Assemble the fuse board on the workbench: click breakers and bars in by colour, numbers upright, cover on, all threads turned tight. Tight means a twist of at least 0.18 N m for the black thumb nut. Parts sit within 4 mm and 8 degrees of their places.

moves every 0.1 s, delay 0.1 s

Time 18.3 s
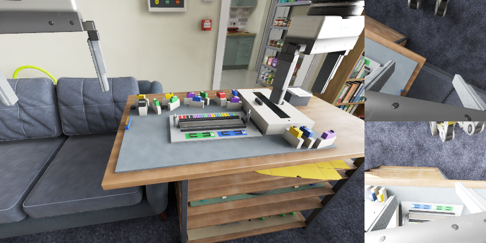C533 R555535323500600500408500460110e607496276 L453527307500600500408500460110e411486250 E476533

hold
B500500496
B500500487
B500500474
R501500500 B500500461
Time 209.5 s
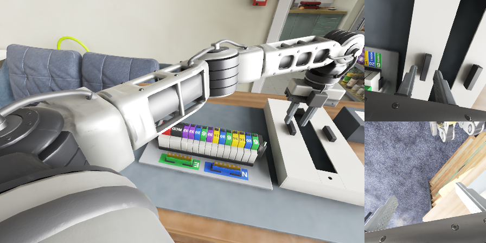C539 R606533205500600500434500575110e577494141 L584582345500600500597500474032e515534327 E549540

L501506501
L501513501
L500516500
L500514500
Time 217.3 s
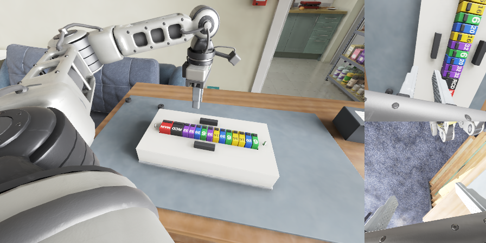C539 R606533205500600500434500575110e577494141 L508572357500600500469500405028e439531343 E549540

L453503532500509500500
L453502532500509500500
L454502532500509500512
L454503532501509500500
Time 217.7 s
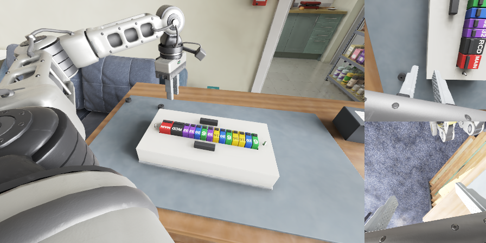C539 R606533205500600500434500575110e577494141 L488573371500600499457499410028e426532337 E549540

L454503532501510501500
L453502532500510501500
L454505532500509500500
L455510531501509500500
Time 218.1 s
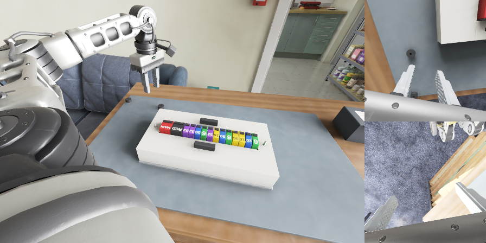C539 R606533205500600500434500575110e577494141 L471574383500600500446499416040e420533333 E549540

L456517530501509500500
L459525528500509500500
L464528525500508501500
L470528522501506501500
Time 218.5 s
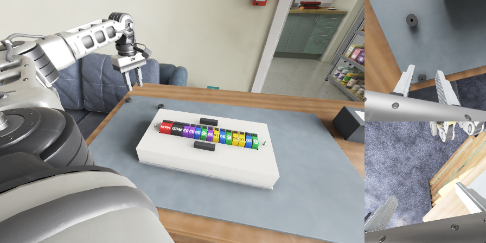C539 R606533205500600500434500575110e577494141 L451580396500600500436500423040e419534332 E549540

L477523517501505500500
L484516512
L491509507500502500500
hold
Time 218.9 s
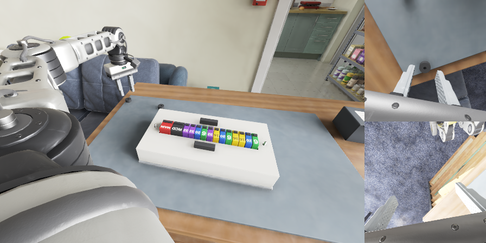C539 R606533205500600500434500575110e577494140 L438591404500600500429500429040e422535334 E549540

hold
hold
hold
L500506500
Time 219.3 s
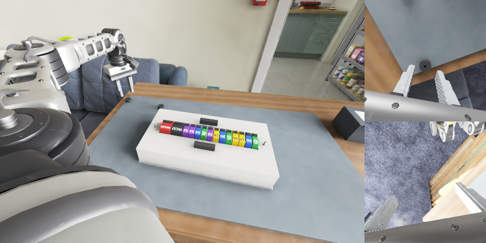C539 R606533205500600500434500575110e577494141 L438592405500600499428500430040e423535335 E549540

L500512500501500500500
L499518500
L499520500
L500517500
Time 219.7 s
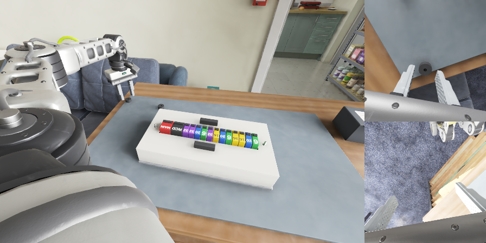C539 R606533205500600500434500575110e577494141 L438597405500600500428500430040e422535335 E549540

L501512500
L500506500
L500502500
hold
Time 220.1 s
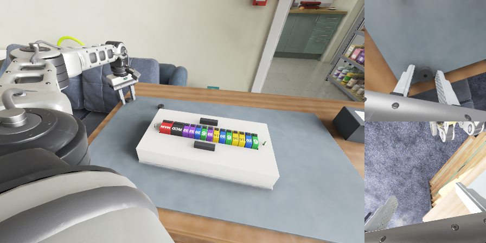C539 R606533205500600500434500575110e577494141 L438602405500600500429500430040e423536335 E549540

L500500499500499500471
hold
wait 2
L500499500
L501494499
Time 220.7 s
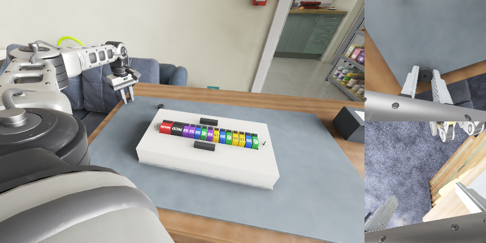C539 R606533205500600500434500575110e577494141 L438602405500600500429500430025e423536335 E549540

L503487496500498500500
L507480489500495500500
L512475482500492500500
L517471475500489500500
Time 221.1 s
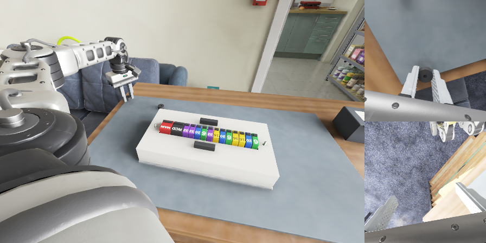C539 R606533205500600500434500575110e577494141 L439597403500600500432500427025e420535333 E549540

L521469469500486500500
L523473465500484500500
L525478462499482500500
L526485461499482500500
